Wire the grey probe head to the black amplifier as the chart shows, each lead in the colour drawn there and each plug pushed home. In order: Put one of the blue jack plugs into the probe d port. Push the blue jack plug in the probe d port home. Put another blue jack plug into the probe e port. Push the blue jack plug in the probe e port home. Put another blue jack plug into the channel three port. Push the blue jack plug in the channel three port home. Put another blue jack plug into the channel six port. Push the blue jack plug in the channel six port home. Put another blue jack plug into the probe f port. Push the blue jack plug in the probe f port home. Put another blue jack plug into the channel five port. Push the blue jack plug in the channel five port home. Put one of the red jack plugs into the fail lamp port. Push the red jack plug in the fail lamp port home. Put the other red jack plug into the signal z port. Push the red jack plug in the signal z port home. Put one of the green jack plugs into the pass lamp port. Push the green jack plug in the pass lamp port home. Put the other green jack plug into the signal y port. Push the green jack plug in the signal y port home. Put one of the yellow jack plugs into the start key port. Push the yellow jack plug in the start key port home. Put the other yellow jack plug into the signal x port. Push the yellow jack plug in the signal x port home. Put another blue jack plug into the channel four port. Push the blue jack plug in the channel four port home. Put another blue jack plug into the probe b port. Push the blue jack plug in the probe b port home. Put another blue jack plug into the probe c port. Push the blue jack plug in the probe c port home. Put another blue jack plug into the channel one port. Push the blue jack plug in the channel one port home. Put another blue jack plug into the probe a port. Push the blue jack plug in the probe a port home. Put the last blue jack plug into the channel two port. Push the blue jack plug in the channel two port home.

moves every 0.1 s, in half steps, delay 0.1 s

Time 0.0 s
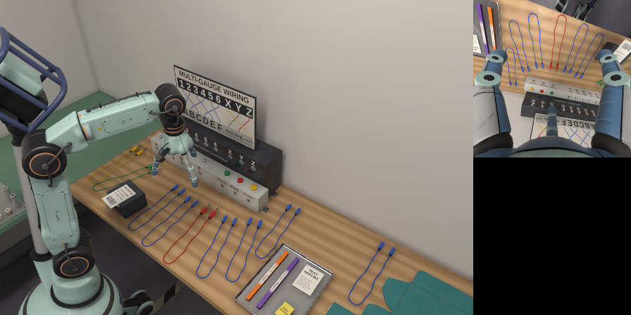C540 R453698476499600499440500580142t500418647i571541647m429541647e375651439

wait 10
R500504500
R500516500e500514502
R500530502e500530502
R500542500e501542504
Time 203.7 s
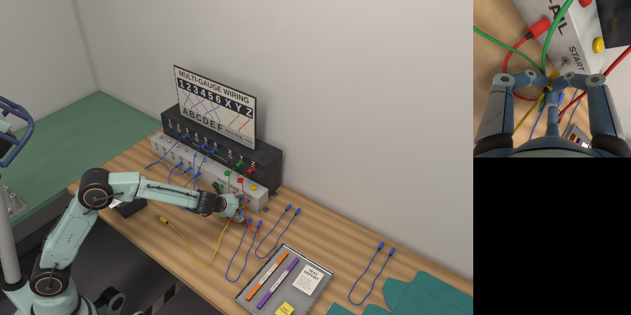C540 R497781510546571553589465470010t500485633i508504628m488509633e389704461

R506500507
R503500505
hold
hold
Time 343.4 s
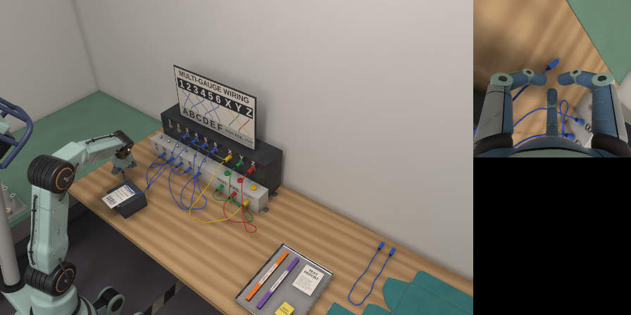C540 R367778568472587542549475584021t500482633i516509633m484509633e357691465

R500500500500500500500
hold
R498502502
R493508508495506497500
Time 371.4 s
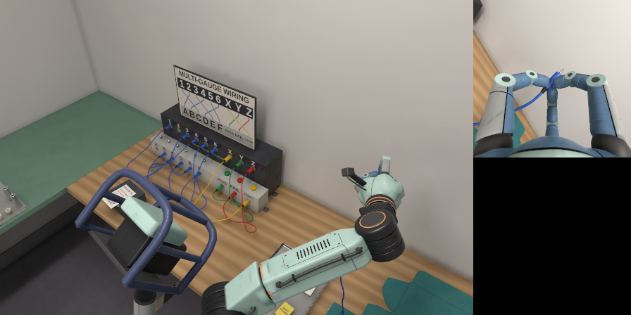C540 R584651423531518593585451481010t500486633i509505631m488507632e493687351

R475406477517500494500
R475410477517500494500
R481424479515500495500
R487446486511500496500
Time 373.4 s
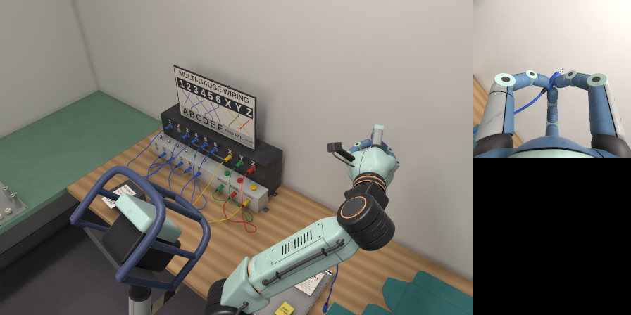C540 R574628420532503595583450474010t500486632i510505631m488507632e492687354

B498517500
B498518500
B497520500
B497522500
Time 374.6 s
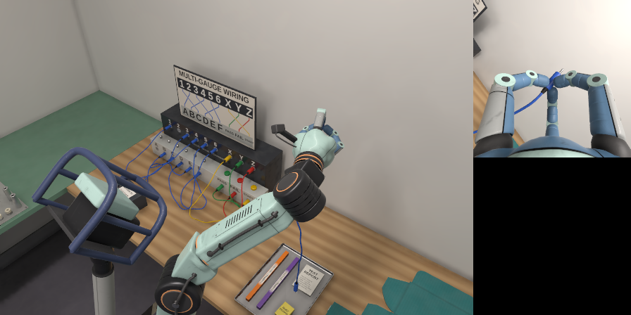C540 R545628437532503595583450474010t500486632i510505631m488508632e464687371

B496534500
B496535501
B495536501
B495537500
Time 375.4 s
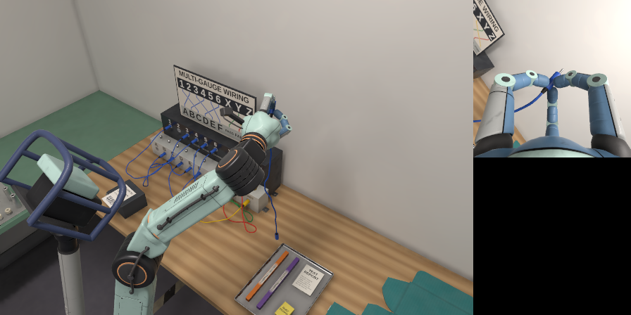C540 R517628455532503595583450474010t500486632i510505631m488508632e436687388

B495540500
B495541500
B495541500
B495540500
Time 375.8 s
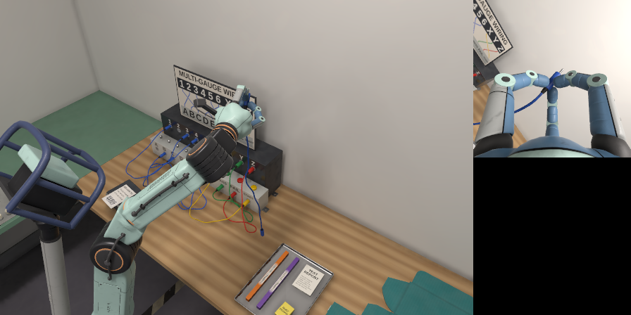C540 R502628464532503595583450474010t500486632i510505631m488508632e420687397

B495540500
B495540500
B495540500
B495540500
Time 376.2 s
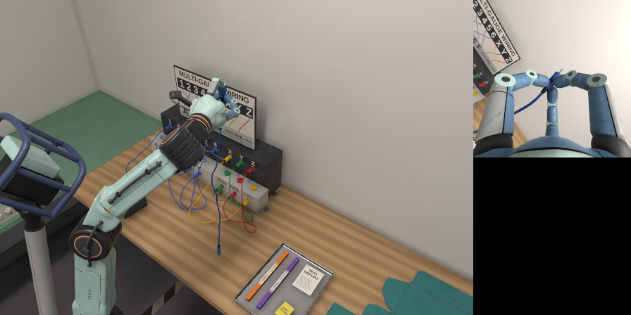C540 R487628473532503595583450474010t500486632i510505631m488508632e405687406

B495539500
B495539500
B495538500
B495537500
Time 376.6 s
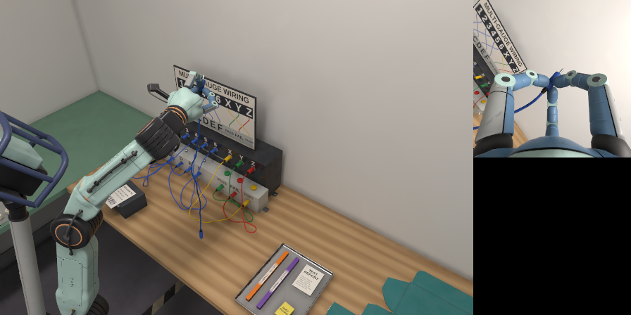C540 R472628482532503595583450474010t500486632i510505631m488508632e391687415

Rt500508494i500501501m508490492 B495536500
B496535500
B496535501
B496534501
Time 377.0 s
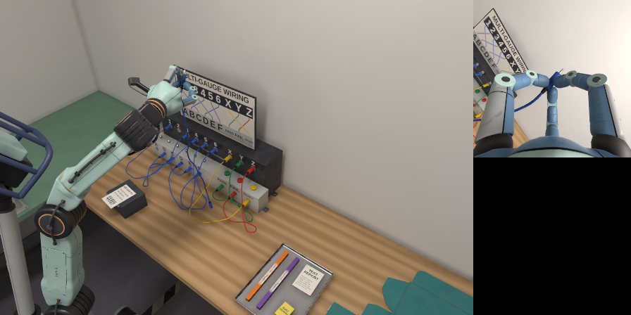C540 R459628490531503595583450474011t500486632i510506632m488507632e377687423

B496532500
B496531500
B496530500
B496528500
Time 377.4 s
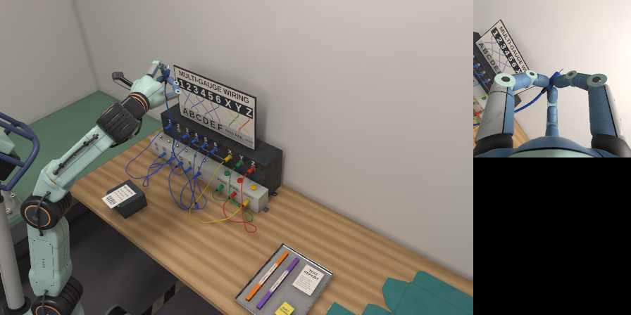C540 R447628497531503595583450474011t500486632i510506632m488507632e365687430

B497526500
B497525500
B497524500
B497522500
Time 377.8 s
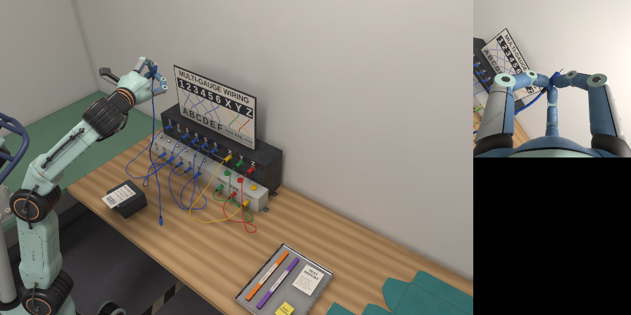C540 R437628503531503595583450474011t500486632i510506632m488507632e356687436

B497519500
B498518500
B498516500
B498515500
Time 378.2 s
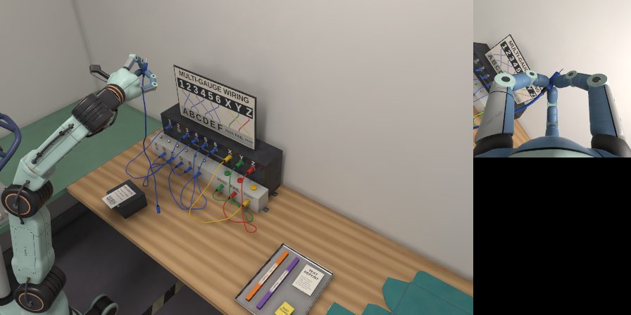C540 R430628507531503595583450474011t500486632i510506632m488507632e349687440

B498512500
B499510500
B499508500
B499507500
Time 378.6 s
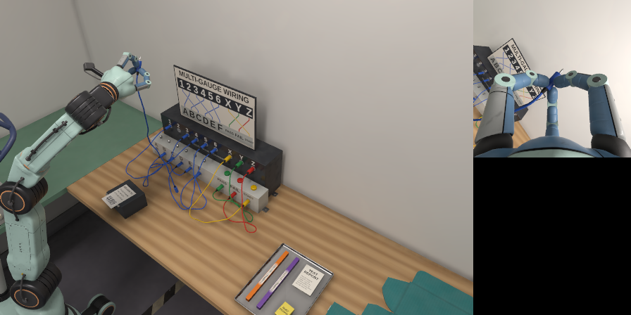C540 R426628510531503595583450474011t500486632i510506632m488507632e345687443

B500505500
hold
hold
hold
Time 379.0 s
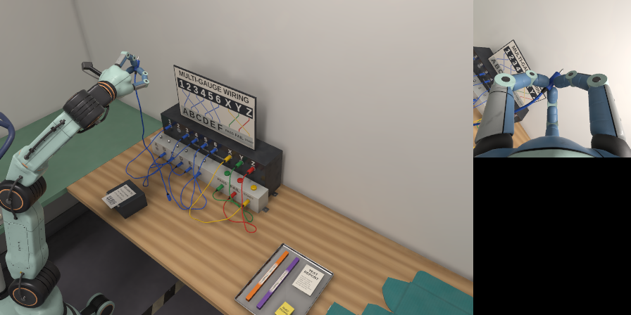C540 R425628511531503595583450474011t500486632i510506632m488507632e344687444

hold
hold
hold
hold
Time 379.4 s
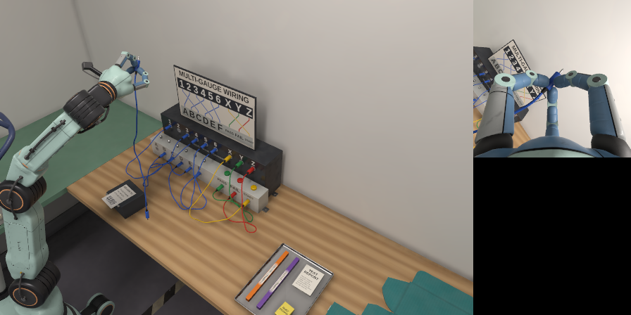C540 R425628510531503595583450474011t500486632i510506632m488507632e344687444

hold
hold
hold
hold
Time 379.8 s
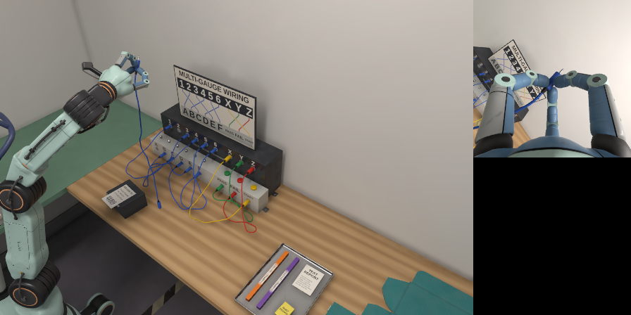C540 R425628510531503595583450474011t500486632i510506632m488507632e344687444

hold
hold
hold
hold
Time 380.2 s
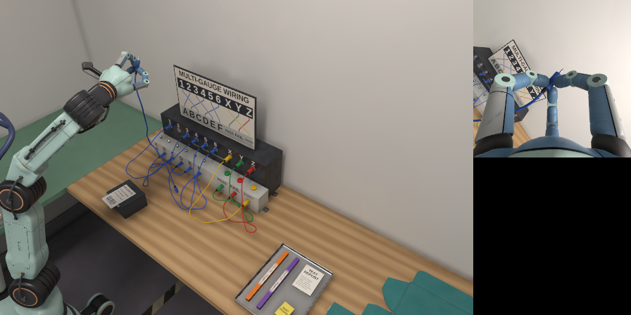C540 R425628510531503595583450474011t500486632i510506632m488507632e344687444

hold
hold
R483500518502498500500
R467500538502496500500
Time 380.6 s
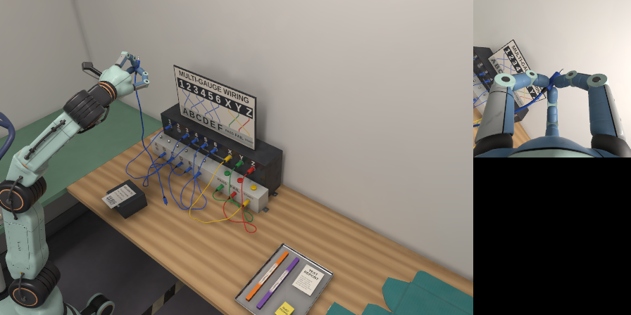C540 R424628512531503595583450475011t500486632i510506632m488507632e343687444

R455500550504494499500
R453500551504494499500t500509494i500499500m509490491
R453498551504494499500t499510493i498498499m510489490
R453498551504494499500t499511492i497497498m511488489
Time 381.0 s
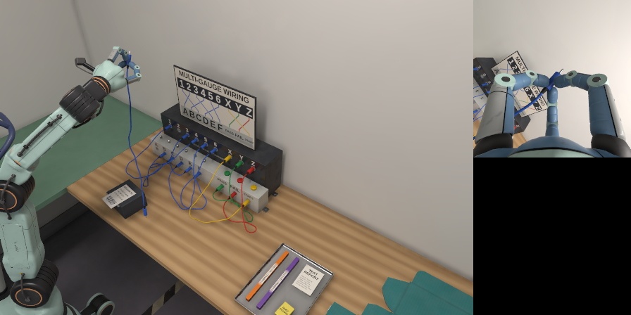C540 R414628523527500596583450477010t500486632i510506632m488507632e335686443

R455500550504494499500
R453500551504494499500t499510493
R455500550502494500500i498498499
R454500553502494500500
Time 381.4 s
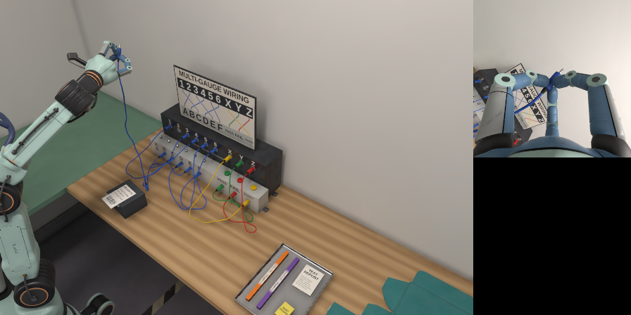C540 R404628535522497597584450479010t500486632i510505631m488507632e332685439

R456500552504494499500
R455500550504494499500i499499500
R455500550504494499500
R456500552504492499500
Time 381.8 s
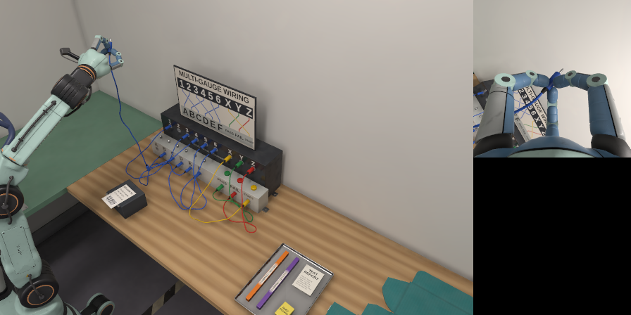C540 R394628547518494598585450481010t500486632i510505631m488507632e334685436

R456500552504492499500
R454500555504494499500
R454500553504494501500
R454500555504492501500
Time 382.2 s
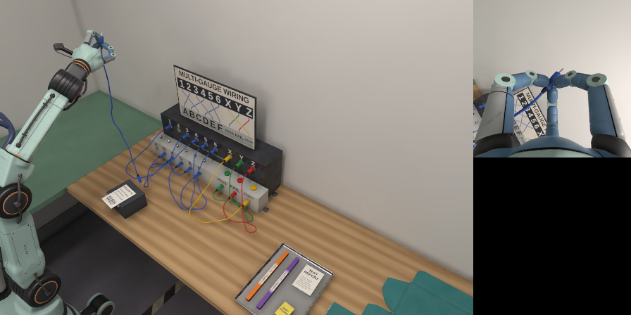C540 R383628559514491599585450484010t500486632i510505631m488507632e338685437

R456500552504492499500i499500501m510487489
R456500554504494499500t500507495i501501501m507491492
R454500553504494499500
R454500555504492499500t500508494
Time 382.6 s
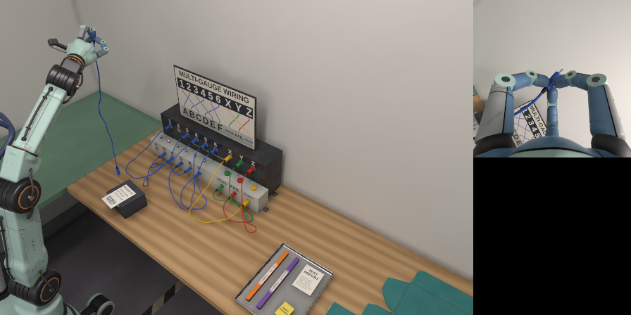C540 R373628570509489599586450486010t500486632i510505631m488507632e342687443

R454500555504492499500
R454500555506492501500t500509494i500500501m508490492
R454500553504492501500t500508494
R454502553504494499500t500509493i499499500m509490491
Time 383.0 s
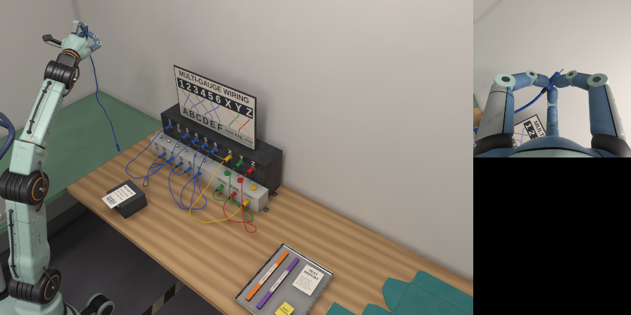C540 R363628582504486599586451489011t500486632i511506632m488507632e343689452

R454508553502492500500t500508494i500500501m508491492
R451514551500488500500
R449530551494484499500
R447550548485478499500m508490492
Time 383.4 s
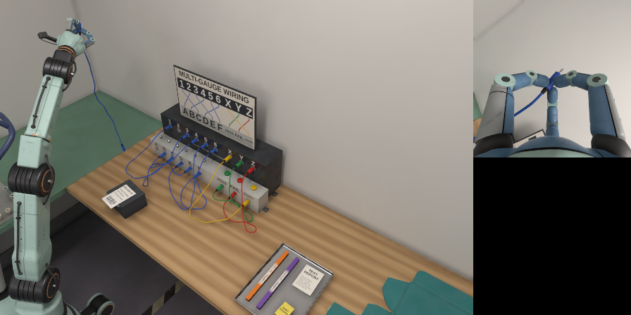C540 R352632593496487599587450497011t500486632i511506632m488507632e343693463

R455574530477472497500
R470590504470470494500i499499500
R488598480466474493500t500509493i498499499m509489491
R502598469466482493500t499510493i497498498m510489490
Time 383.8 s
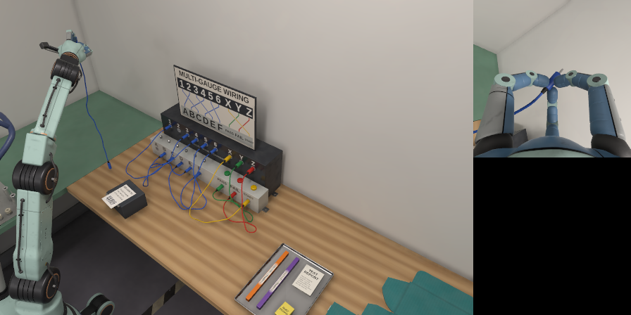C540 R345651595477508597583450524011t500486632i511506632m488507632e344693463

R514596458470494494500t499511492i496497497m511488489
R525592454474504493500t499510493i496498498
R534584448476512495500i497498499m510488489
R542584446479520496500
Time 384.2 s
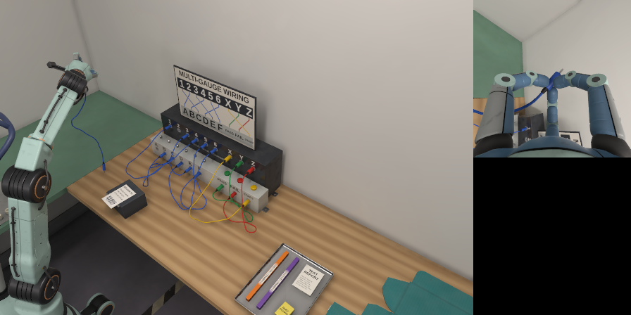C540 R350671586479527594582452532010t500486632i509505631m488507632e343688449

R547578441483526497500i499499500
R547572441485530497500
R551572440484532499500
R551572442484532499500
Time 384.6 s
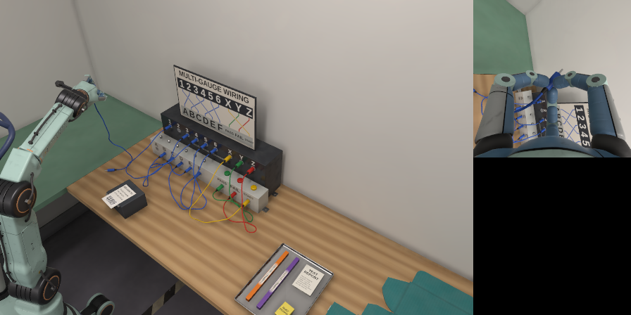C540 R361688573499537593586454520010t500486632i509505631m488507632e339685432

R551572442486532501500
R549570443486530501500t499510493i500499501m510488489
R551572442486532503500
R551572451486532503500
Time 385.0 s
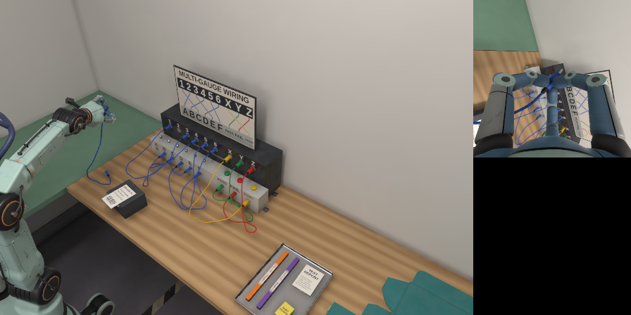C540 R372704560519546587590456504010t500486632i509505631m488507632e336685421

R531570493484526503500
R511572541483522506500
R498576570485520505500t499509494i501500501m509489491
R492574577485520505500t500507495i502501501m507491493
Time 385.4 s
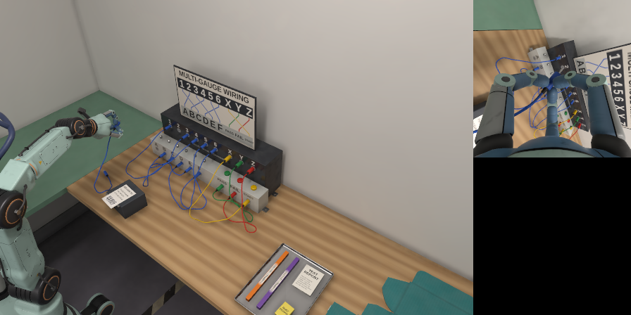C540 R376720564531556577591459493010t500486632i509505631m488507632e340685430

R490572580485518507500m508491492
R492576581487518507500t500508494
R494578579487518507500
R495578575487516507500i499499500
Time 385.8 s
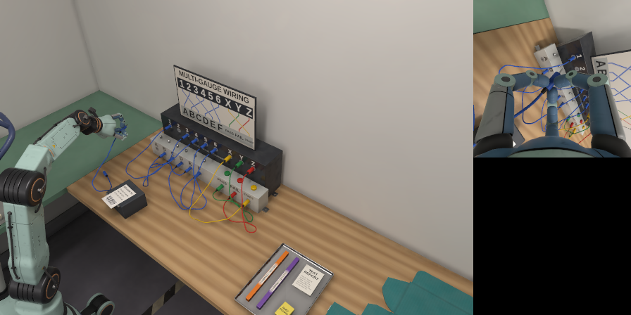C540 R375737581538566565591462485011t500486632i511506632m488507632e343690453

R500584567489514506500i500499500
R504588558493512506500i499499500m508490492
R510594549495510505500t500509493i498499499m509490491
R516596539495508505500t499510493i496498498m510489490
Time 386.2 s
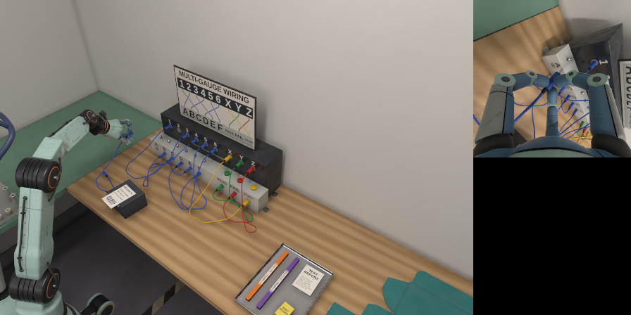C540 R376757594541572556591465478011t500486632i511506632m488507632e343698472

R519594533496506503500i498499499m509489491
R521588524498504502500t500508495i500500501m508490492
R528576508498502502500i500500501
R534558495498502500500t499509494i499499500m509489491
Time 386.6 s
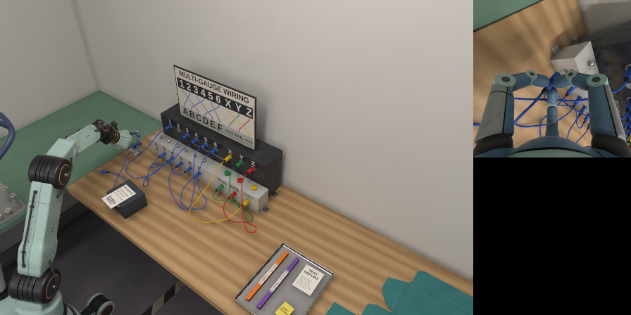C540 R381776599541574553591466476010t500486632i510505632m488507632e346705482

R536542484t500508496i493496494m510494494
R533532481m509495494
R521516485i494497495m509494494
Ri496498498
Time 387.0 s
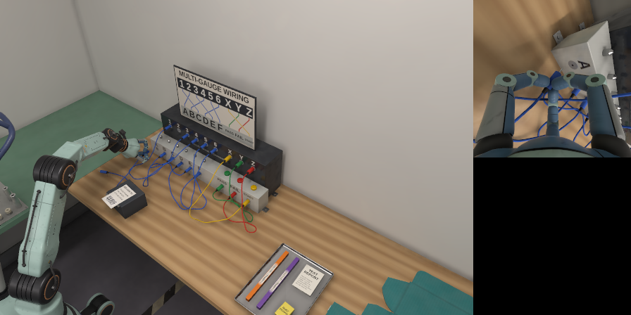C540 R387783596542574553591466476007t500487633i506503628m489509632e348705482

hold
hold
hold
R509502506i498499501
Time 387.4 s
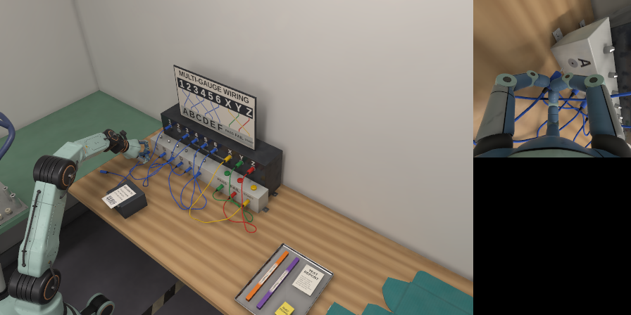C540 R387783596542574552591466476006t500487633i505503627m489509633e348705482

R520502510m508493494
R520504508
R516500507
R513500505t500507496i499500501
